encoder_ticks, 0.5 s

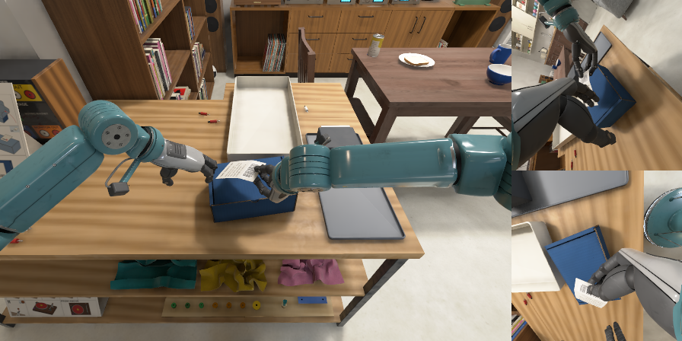R joints 87 25 -105 99 -134 49 58, 563 -8 152, 79 56 -27, -22 -16 -96, 0, tips 15 40 124, 21 50 125, 4 51 125. L joints 54 37 -46 102 62 -73 -36, 528 154 166, 29 15 -94, -25 97 8, 70, tips 15 -4 125, 21 -90 125, 4 -89 126. Torso joints 340. Base. Head 0 46. Camera 137 0 597, 70 0 -72, 0 -100 0
3040,2327,858,3175,525,2603,2710,0,15,40,124,21,50,125,4,51,125,2657,2469,1528,3211,2750,1220,1642,70,15,-4,125,21,-90,125,4,-89,126,340,0,0,2048,2048,2570

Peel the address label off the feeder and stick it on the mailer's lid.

2973,2137,920,3045,421,2921,3087,0,16,53,120,20,41,121,5,46,122,2806,2255,1463,2837,2784,1257,1350,70,15,-5,125,21,-90,125,4,-89,126,341,0,0,2048,2049,2570
